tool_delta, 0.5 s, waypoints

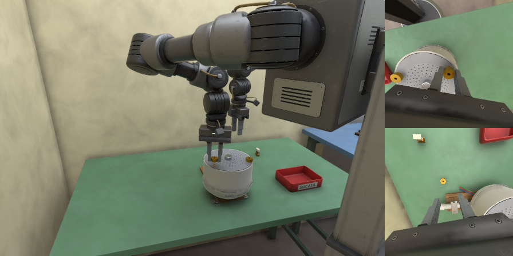R 209 397 1030, 0 100 0, 35 0 -94, 42. L 80 401 762, 0 100 0, -98 0 17, 25. Base. Camera 596, 0 35 94, 100 0 0

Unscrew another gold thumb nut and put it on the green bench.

R459620494500500500500 L546567512500500500475 B500500500
